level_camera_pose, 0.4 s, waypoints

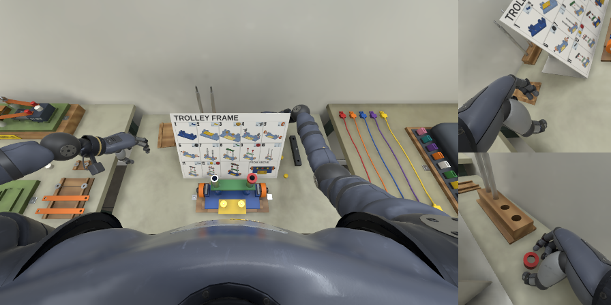R 151 676 483, -44 86 -25, -50 0 87, 31, tips 15 15 124, 15 78 125, 6 43 75, -10 40 66, -21 39 60. L -350 548 266, 0 100 0, -65 0 -76, 50, tips 15 -14 125, 24 -79 125, 7 -80 125, -10 -40 66, -22 -39 60. Base. Head 0 63. Camera 691, 0 89 45, 100 0 0
R538669371456586475450500587031t500500500i500500500m500500500r500500500l500500500 L412637317500600500435500424050t500500500i500500500m500500500r500500500l500500500 B500500500 E500500

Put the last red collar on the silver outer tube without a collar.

R538669371456586475450500587023t500505500i500495500l500500499 Li500499500
